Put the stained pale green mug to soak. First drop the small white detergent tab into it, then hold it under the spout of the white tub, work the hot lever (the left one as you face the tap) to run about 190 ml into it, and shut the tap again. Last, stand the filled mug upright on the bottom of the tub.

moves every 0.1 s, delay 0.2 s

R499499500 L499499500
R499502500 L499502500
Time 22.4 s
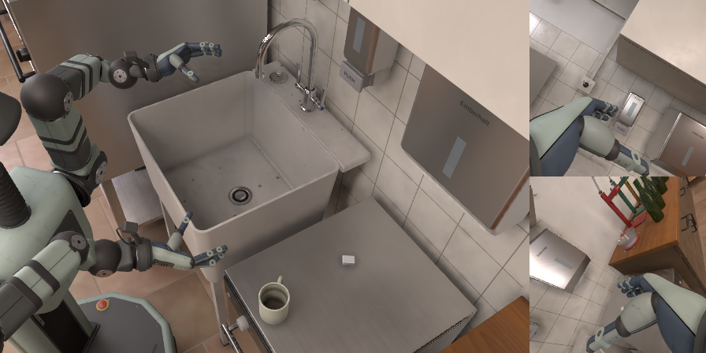C550 R473705386562500578572540443080t513490603i518589604m503590605r489590602e401666311 L467668479590502456457525413081t513510603i518411604m503411605r489410602e397652427

R499509500e501510500 L498509500e501509500
R499518500e500519500 L498517500e500518500
R499522500e500523500 L499522500e500522500
R499521499e500522500 L499521499e501521500
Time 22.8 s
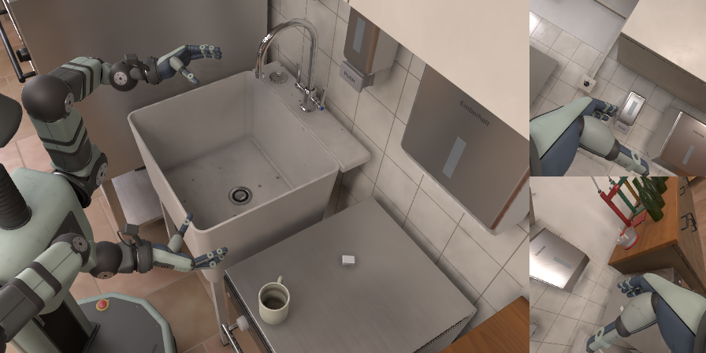C550 R473708386562500578572540443080t513490603i518589604m503590605r489590602e401667311 L467671479590502456457525413081t513510603i518411604m503411605r489410602e397653427

R498517500e499520499 L499517500e501521498
R498508500e499513499 L498509500e501514497
Re499504499 Le501505498
hold
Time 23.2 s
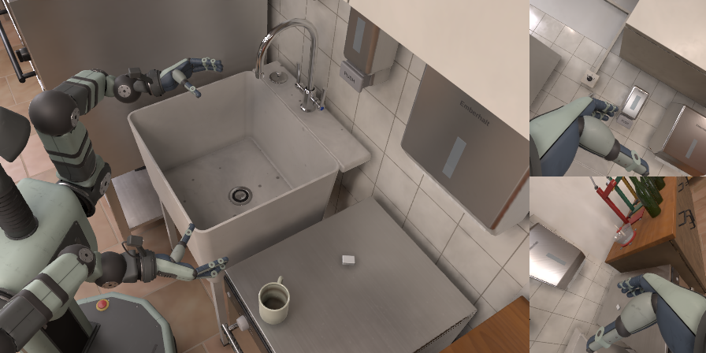C550 R473717386562500578572540443080t513490603i518589604m503590605r489590602e401676311 L467680479590502456457525413081t513510603i518411604m503411605r489410602e397662427

hold
hold
hold
Li499500500m500508500r500503501
L499499500i497500500m500529494r500520500
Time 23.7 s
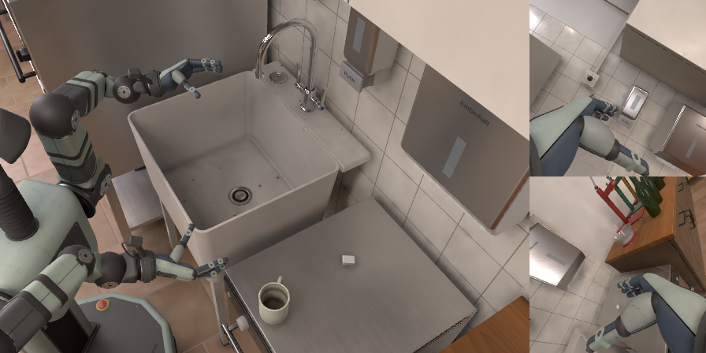C550 R473716386562500578572540443080t513490603i518589604m503590605r489590602e401677311 L467680479590502456457525413081t513510603i518411604m503411605r489410602e397663427

Li496500500m501547476r501549484
Li496500500m502543464r502551463
Lm502524467r502534457
hold
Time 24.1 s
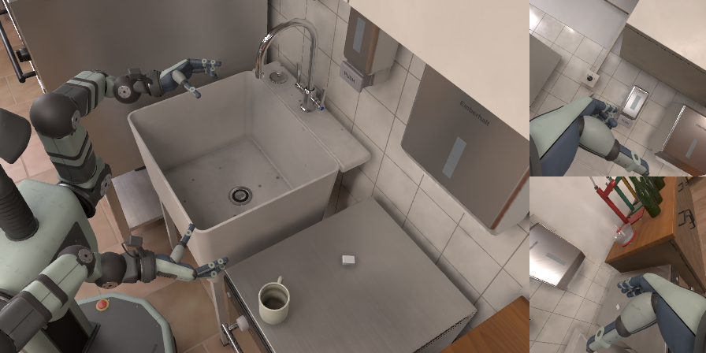C550 R473716385562500578572540443080t513490603i518589604m503590605r489590602e401677311 L467680479590502456457525413068t513510603i515411604m503449592r490445597e397663427

Lm500502492
Lm500501495r500500495
L500501499t500498501i500503501m500500496r500500496
L504504498500500501500t500495501i500506501
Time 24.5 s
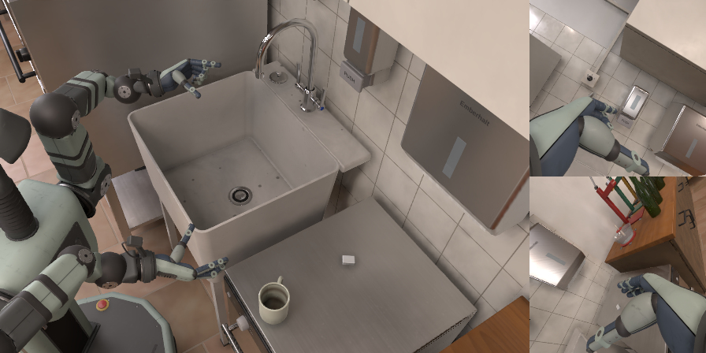C550 R473716386562500578572540443080t513490603i518589604m503590605r489590602e401677311 L467680479590502456457525413060t513511603i513412604m505463565r491467559e397663427

L510509497500499503500t500491501i500509501e504501495
L519516494501498505500t500489501i500510500e510504491
L520517494501498505500t500490501i500506499
L511510496
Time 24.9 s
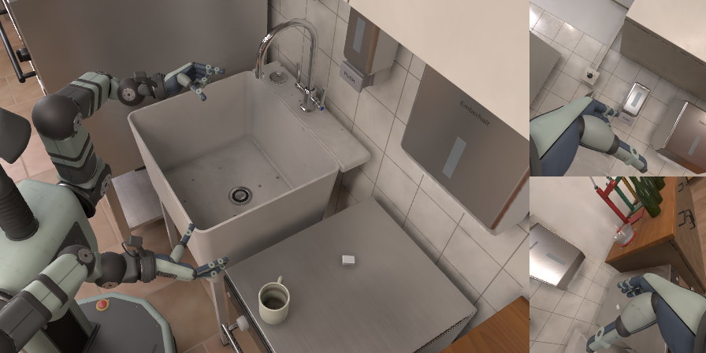C550 R473716386562500578572540443080t513490603i518589604m503590605r489590602e401677311 L470683478590505457457524413050t513505604i513422607m505463562r491467555e398664426

L502502499500500501500t500495499i500504499
Lt500493499i500503500
Li500504500
Lt500498500i500503500
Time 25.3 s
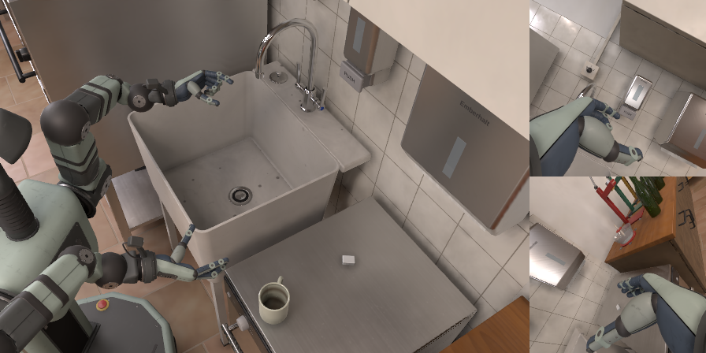C550 R473716385562500578572540443080t513490603i518589604m503590605r489590602e401677311 L475687477590509458457522412037t513495605i513428606m505463562r491467555e403665424

Lt500502500i500499500
Lt500494499i500507499m500500499
L498499499t500499500i500501500m500500501
Lt500496500i500505500m500501500
Lt500501500i500498500m500500501
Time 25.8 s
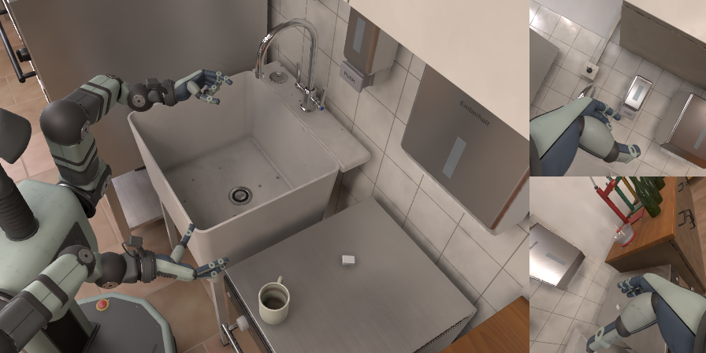C550 R473716385562500578572540443080t513490603i518589604m503590605r489590602e401677311 L475687477590509458457522412031t513491605i513431606m505463562r491467555e402665424

hold
Lt499500500i500499500
L500500500
L501500499
hold
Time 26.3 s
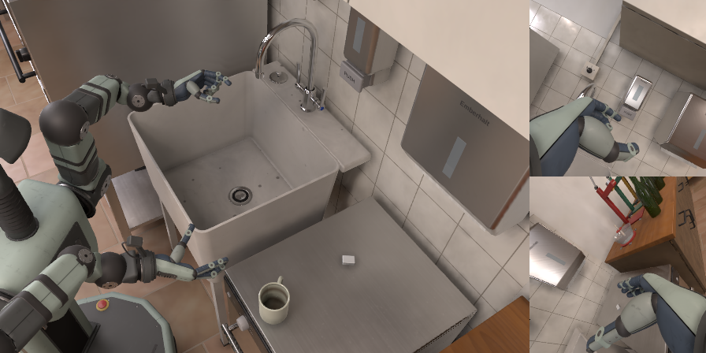C550 R473716385562500578572540443080t513490603i518589604m503590605r489590602e401677311 L475687477590509458457522412028t513489604i513433605m505463563r491467555e402665423

hold
L499499500
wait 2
L500500500
L501502499
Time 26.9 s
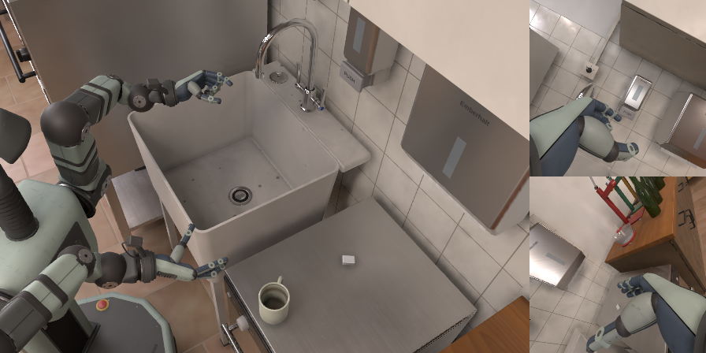C550 R473716385562500578572540443080t513490603i518589604m503590605r489590602e401677311 L476687476590509458457522412028t512488605i513433605m505463563r491467555e403665423

L501503499
L502504499
L502504499
L502503499
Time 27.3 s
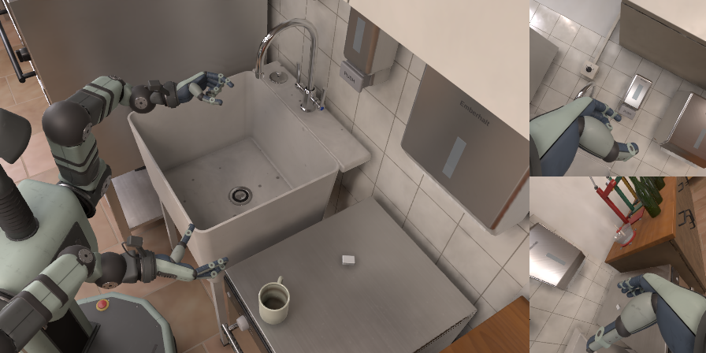C550 R473716385562500578572540443080t513490603i518589604m503590605r489590602e401677311 L477688476590509458457522412028t512488605i513433605m505463563r491467555e404665423

hold
L499500500
hold
L499500500
Li500499500
L502502500t501501500
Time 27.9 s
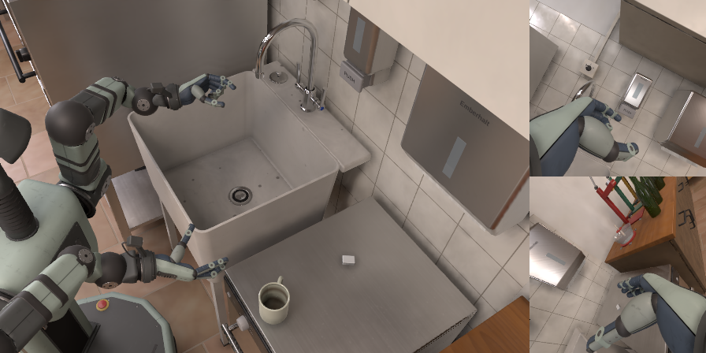C550 R473716385562500578572540443080t513490603i518589604m503590605r489590602e401677311 L478689476590509458457522412028t512488605i513433605m505463563r491467555e405665424

L505506501
L513513501t500501500
L522520502e519502512
L530528502e526504516
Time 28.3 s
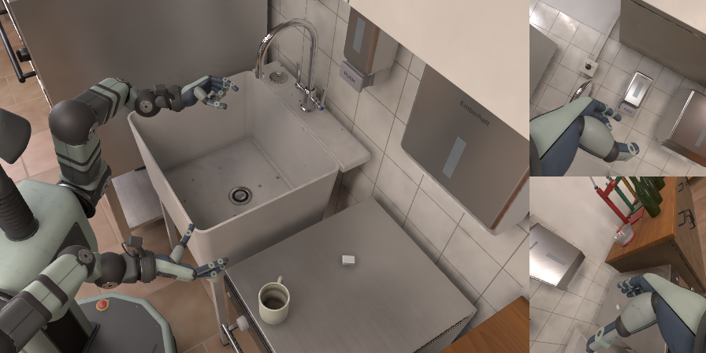C550 R473716385562500578572540443080t513490603i518589604m503590605r489590602e401677311 L480691476590509458457522412029t513489605i513432605m505463563r491467555e406665425

L534532502e536510516
L536534501e544516508
L536535499500499501500e543523496
L536535495500498503500e536528479
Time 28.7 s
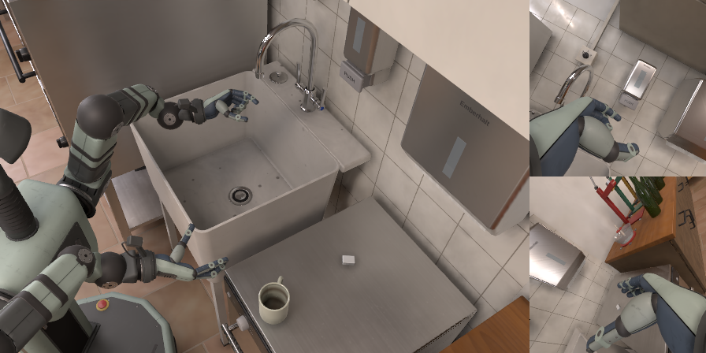C550 R473716386562500578572540443080t513490603i518589604m503590605r489590602e401677311 L494704478590509458457522412029t513489605i513432605m505463563r491467555e418668431

L536534490501498504500e523524472
L535532484501498506500e511519471
L533530481501497508500e502511478
L532527477501496509500e497502491
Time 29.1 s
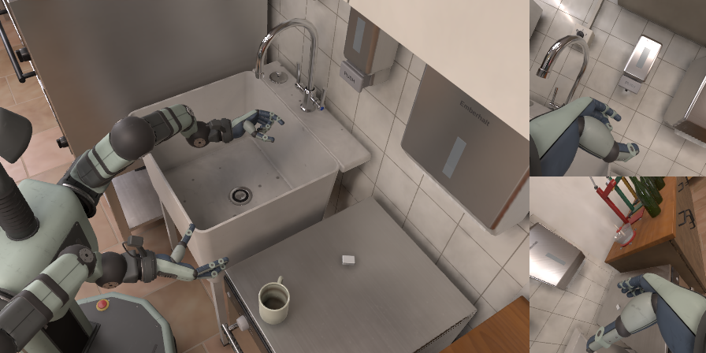C550 R473716386562500578572540443080t513490603i518589604m503590605r489590602e401677311 L511720475590514460458520412029t513489605i513432605m505463563r491467555e433678426

L531525473501495511500e497497500
L529524469501494513500e498497504
R499500500 L527523466501494514500e502499506
L526521463501494515500e505502506
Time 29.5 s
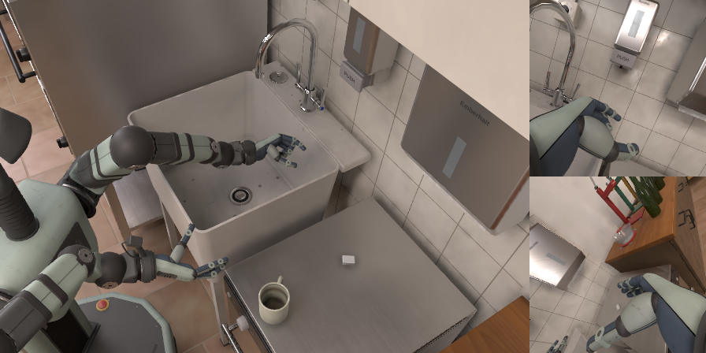C550 R473716386562500578572540443080t513490603i518589604m503590605r489590602e401677311 L525733465589528465460515410029t512489605i513432605m505463563r491467555e433680422

L526520461501494516500e509508498
L525522461501494516500e514514495
L524525463501494515500e518520493
L522530468501494514500e522528490
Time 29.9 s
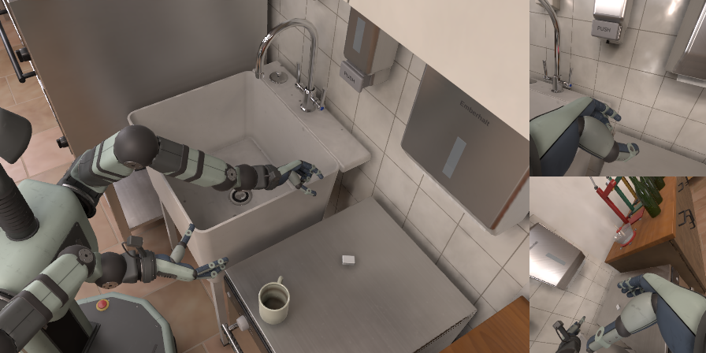C550 R473716386562500578572540443080t513490603i518589604m503590605r489590602e401677311 L538744449583548472465507407029t512489605i513432605m505463563r491467555e435681423

L521535471501495513500
L518540477501496511500
L516544483501497508500
L513547489501498506500
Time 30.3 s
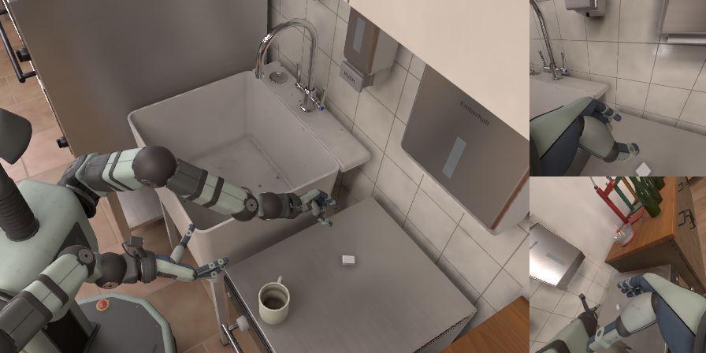C550 R473716385562500578572540443080t513490603i518589604m503590605r489590602e401677311 L548758436573565479472501404029t512489605i513432605m505463563r491467555e444692419

L510549495500498504500
L507546500
L505540503
L502529503
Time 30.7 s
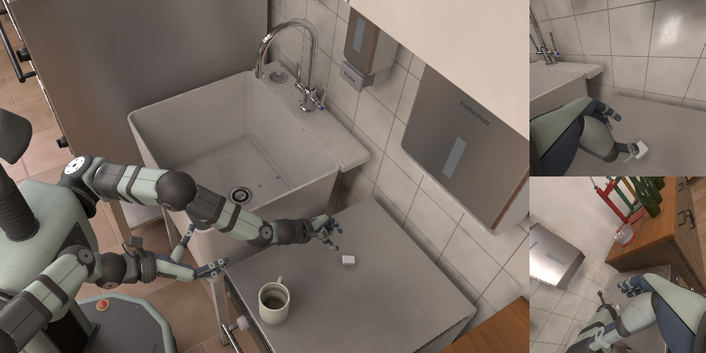C550 R473716385562500578572540443080t513490603i518589604m503590605r489590602e401677311 L553780431568571482475500403029t512489605i513432605m505463563r491467555e453709417

L501518502
L500508501
hold
hold
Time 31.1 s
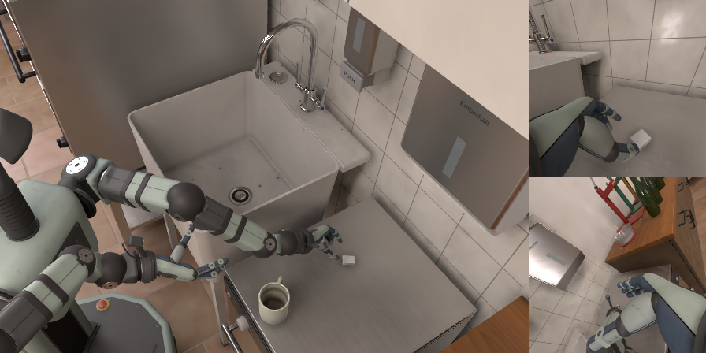C550 R473716385562500578572540443080t513490603i518589604m503590605r489590602e400677311 L555791432568571482475500403029t512489605i513432605m505463563r491467555e456721418

hold
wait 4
L501502500t500499500
L504506500
L509513500
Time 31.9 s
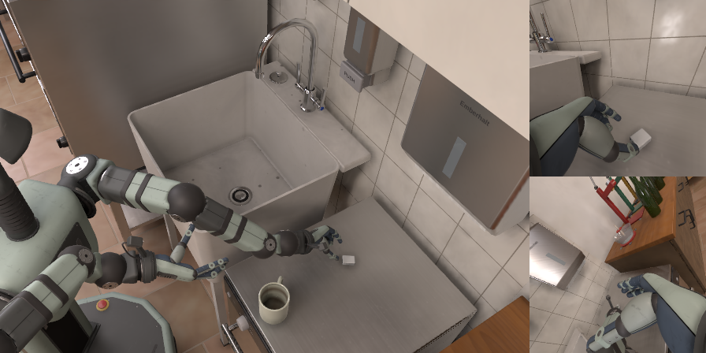C550 R473716385562500578572540443080t513490603i518589604m503590605r489590602e401677311 L555792432568571482475500403029t512489605i513432605m505463563r491467555e457721418

L513519500
L515523499
L514522499
L509516499
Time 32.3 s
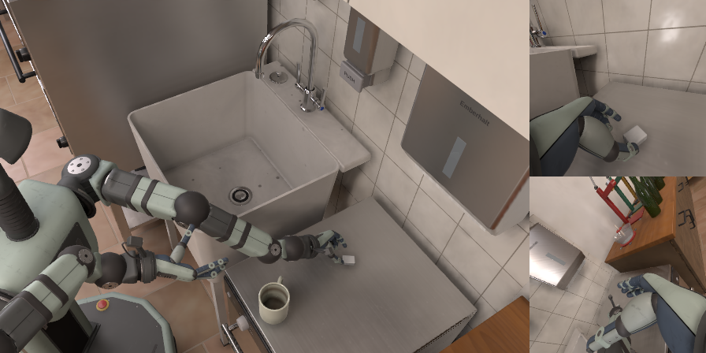C550 R473716385562500578572540443080t513490603i518589604m503590605r489590602e401677311 L561800432568571482474499403028t513489605i513432605m505463563r491467555e459736421

L504509499500500499500
Li499500500
hold
L498507500i498501500
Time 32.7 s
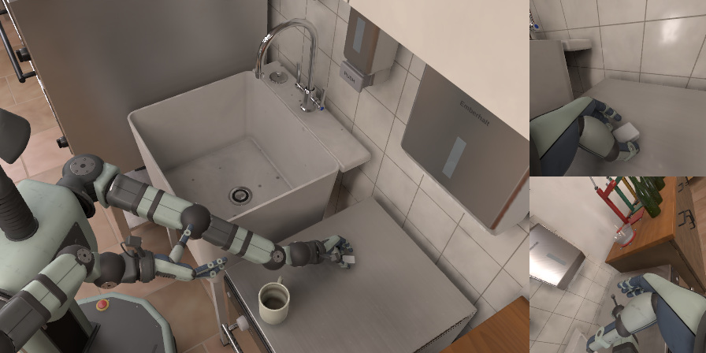C550 R472716385562500578572540443080t513490603i518589604m503590605r489590602e401677311 L564803431569570482475500403028t514488605i514432605m505463563r491467555e458748424

Lt497500500
Lt498499500i499502500
Lt498495500i499505500
Lt498492500i499509500
Lt498488500i499512500
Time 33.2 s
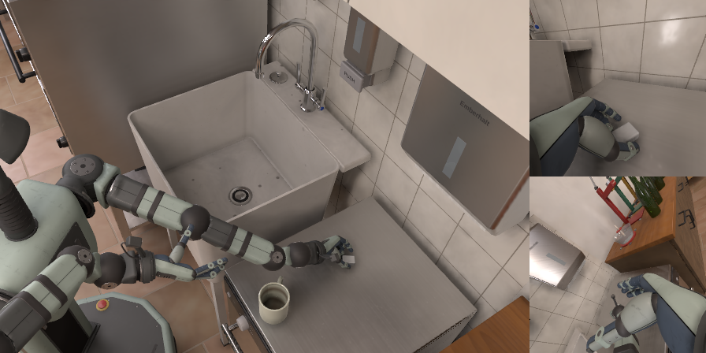C550 R473716385562500578572540443080t513490603i518589604m503590605r489590602e401677311 L564803431569570482475501403028t514488605i513432605m505463563r491467555e458750424

Lt498488500i499512500
Lt498490500i499512500
Lt498496499i499508499
Lt498500500i499506499
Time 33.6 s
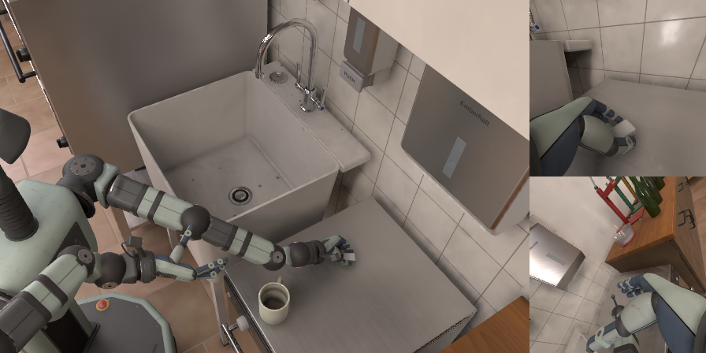C550 R473716385562500578572540443080t513490603i518589604m503590605r489590602e401677311 L564803431570570483475501403015t514478605i513438606m505463563r491467555e458750424

Lt499494498i500512497m500500499
Lt500487496i501518495m500500497r500500498
Lt500482494i502522493
Lm500500497r500500497
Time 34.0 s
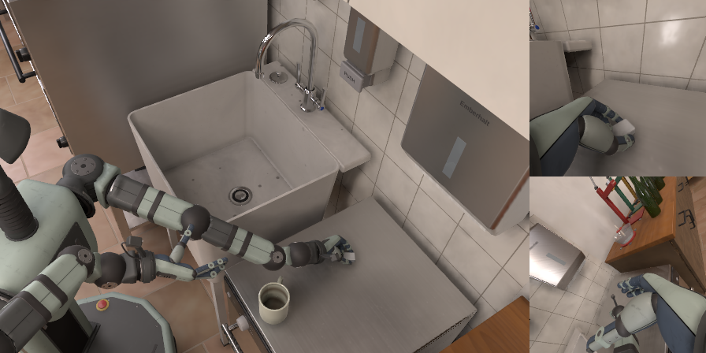C550 R473716385562500578572540443080t513490603i518589604m503590605r489590602e401677311 L564803431570570483475501403012t514476605i513440606m505463562r491467555e458750424

Lt500484495m500500497
Lr500500498
Lm500500497r500500498
hold
L497503497m500500497r500500498
L499496495
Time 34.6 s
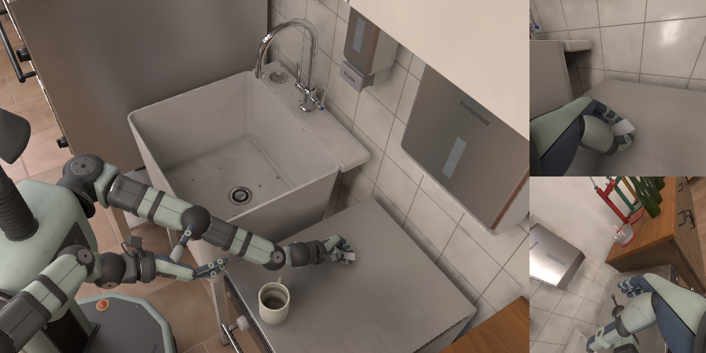C550 R473716385562500578572540443080t513490603i518589604m503590605r489590602e401677311 L564803431570570482475501403010t514475604i514441606m505463557r491467551e458750424

L501484492m500500498r500499498
L503469489
L501457485500502500500t501489496i502515496m500499498r500499498
L497454482499504500500t501493498i501510498
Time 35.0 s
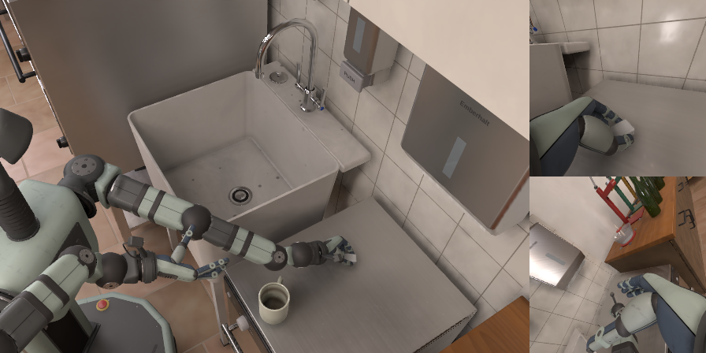C550 R474717385562500578572540443080t513490603i518589604m503590605r489590602e401677311 L566799429568571482474500403010t513475604i513442606m505463554r491466549e458748423

L489458481499507499500r500499499
L481466480499510498500
L473474478498514498500t501490497i502511497r500499499
L465482478498516498500t501488497i502513497
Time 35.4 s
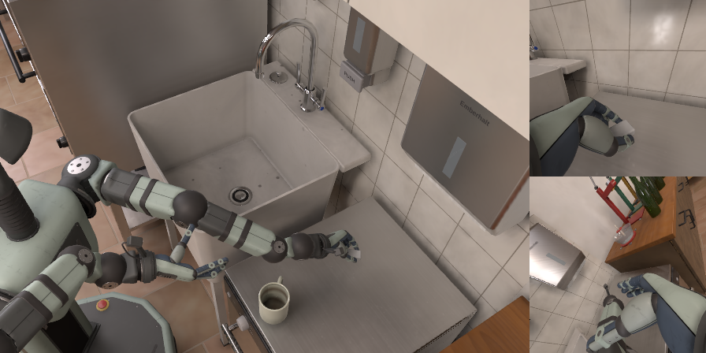C550 R473716385562500578572540443080t513490603i518589604m503590605r489590602e400677311 L562780420567569474465499406012t513476604i512442606m505462553r491465547e457721418

L460489479498517498500t501486496i502515496
L458495481498518498500t501484496i502516496
L459498482498518498500t502483495i503518495
L459499483498518498500t502482494
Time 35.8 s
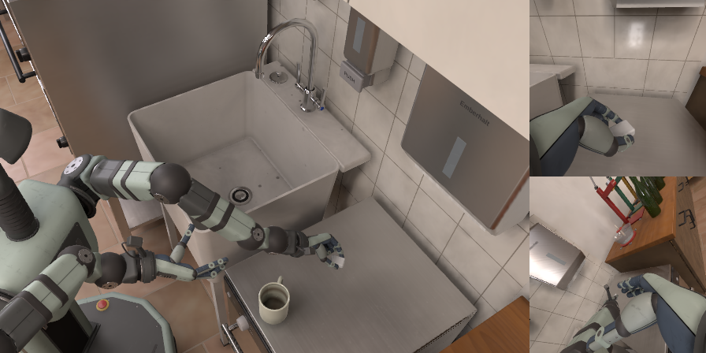C550 R473716385562500579572540443080t513490603i518589604m503590605r489590602e400677311 L549774411562566459446499416011t513476604i512442605m505462553r491464547e450704418

L459499483498518498500i503519494
L459498483498518498500t501484495i502517495
L460499482497518497500i502519494
L460500482497518497500t502483494e492490502
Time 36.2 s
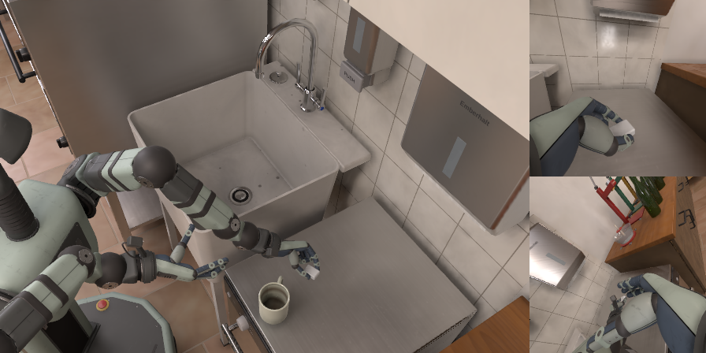C550 R473716385562500578572540443080t513490603i518589604m503590605r489590602e401677311 L531774403551563441425499433011t513476604i513442606m505462553r491464547e443692419

L464505484498515498500e496495500
L470511485499511499500e504501507
L478513489499506499500t501486496i503516496e509505509
L487512493t501491498i502511498r500499500e507506504
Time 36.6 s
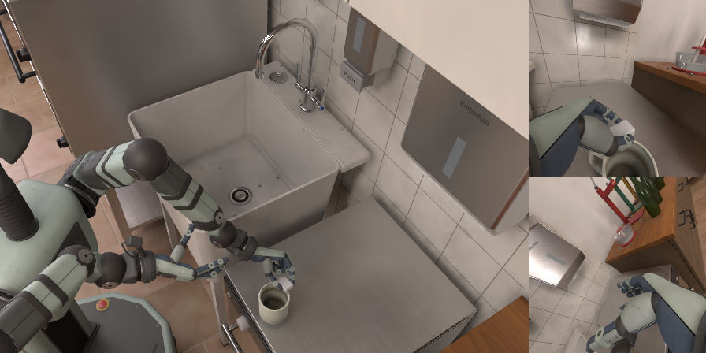C550 R473716385562500578572540443080t513490603i518589604m503590605r489590602e401677311 L515775395538559429412500453011t513476604i512442606m505462553r491464547e440687420

L494507496500501500500t500492498i501509498e504505499
L497503499
Li501509498m500500501r500500501
hold
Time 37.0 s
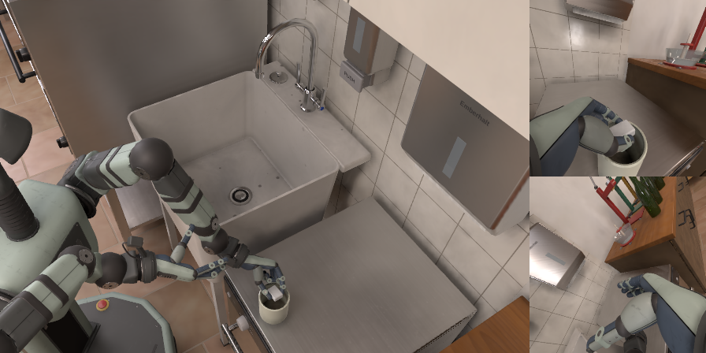C550 R473716385562500578572540443080t513490603i518589604m503590605r489590602e401677311 L510779392535559427410500456012t513476604i512442606m505462553r491463547e442688422

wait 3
L500500500
hold
hold
Lt501492498
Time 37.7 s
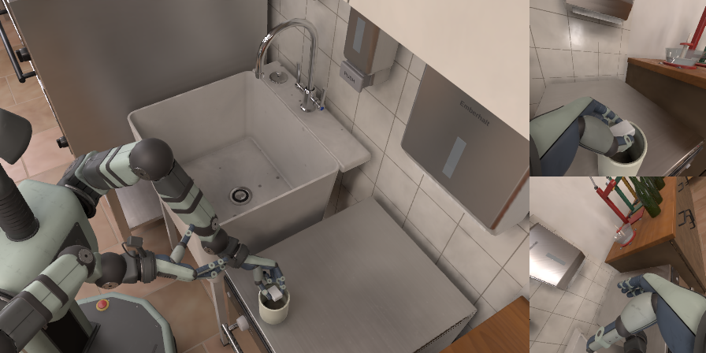C550 R473716385562500578572540443080t513490603i518589604m503590605r489590602e401677311 L510779392535559427410500456012t513476604i512442606m505462553r491464548e442689422

L499499501t500496499i500504499
Lt500501500i500499500
hold
Lt500501500
Lt500501500i500499500
Lt500502500
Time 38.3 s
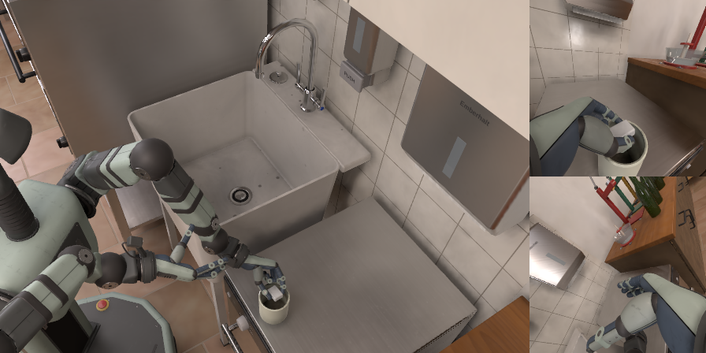C550 R473716385562500578572540443080t513490603i518589604m503590605r489590602e401677311 L510780392535559427410500456014t513478604i512440606m505462553r491464548e442689422

Lt500505500i500495500m500500501r500500501
Lt500506500i500496500m500501504r500501504
Li501498499m500501506r500501504
Lt500502500m500501506r500501504
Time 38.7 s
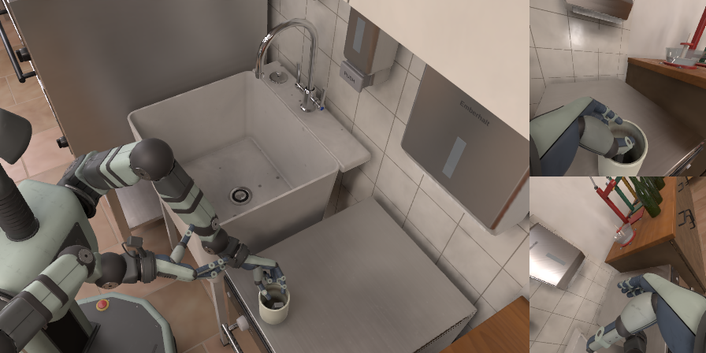C550 R473716385562500578572540443080t513490603i518589604m503590605r489590602e401677311 L510779392535559427410500456017t513480604i512439606m505462554r491464548e442689422

Lm500500505r500501504
hold
L500497503r500501503
L500494507i500501500m500500501
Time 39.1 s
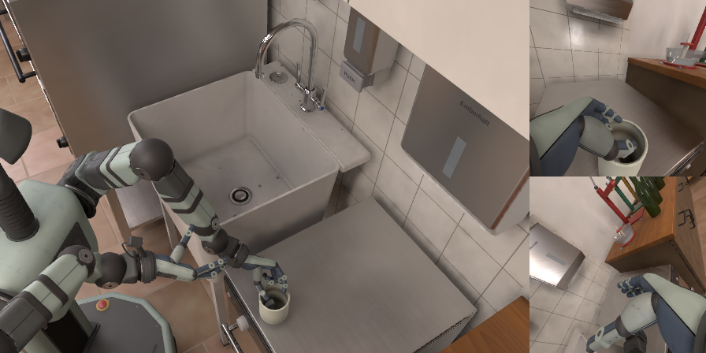C550 R473716385562500578572540443080t513490603i518589604m503590605r489590602e401677311 L510779392535559427410500456021t513484604i513437605m505463560r491465553e442689422

L501488515500499500500
L503482525500498500500
L505477534500496500500
L505475541499493500500
